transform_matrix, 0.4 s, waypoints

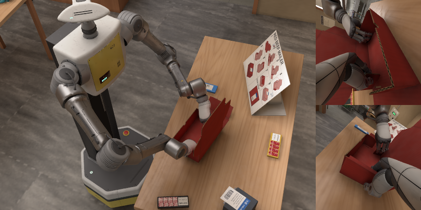R 567 4 23, 1 0 -100, 12 99 0, 4, tips 18 44 131, 24 63 134, 7 66 135, -11 68 131. L 587 224 41, 50 21 -84, -41 91 -1, 0, tips 17 -43 134, 25 -57 135, 7 -57 134, -11 -56 131. Base. Camera 1035 -786 1592, -39 49 -78, 82 57 -5
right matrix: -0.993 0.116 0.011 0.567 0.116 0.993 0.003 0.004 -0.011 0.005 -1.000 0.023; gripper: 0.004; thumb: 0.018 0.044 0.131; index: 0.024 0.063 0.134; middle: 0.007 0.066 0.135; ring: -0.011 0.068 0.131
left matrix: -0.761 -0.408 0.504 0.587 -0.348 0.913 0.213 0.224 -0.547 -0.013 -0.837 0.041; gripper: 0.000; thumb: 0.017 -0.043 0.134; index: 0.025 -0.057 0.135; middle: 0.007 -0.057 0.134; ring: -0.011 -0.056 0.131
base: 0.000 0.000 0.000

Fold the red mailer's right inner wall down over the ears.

right matrix: -0.993 0.121 0.006 0.566 0.121 0.993 0.002 0.004 -0.006 0.003 -1.000 0.020; gripper: 0.000; thumb: 0.016 0.063 0.122; index: 0.023 0.051 0.130; middle: 0.006 0.058 0.132; ring: -0.011 0.066 0.130
left matrix: -0.763 -0.407 0.502 0.587 -0.346 0.914 0.213 0.224 -0.545 -0.011 -0.838 0.040; gripper: 0.006; thumb: 0.017 -0.038 0.134; index: 0.026 -0.063 0.136; middle: 0.007 -0.062 0.135; ring: -0.011 -0.061 0.131
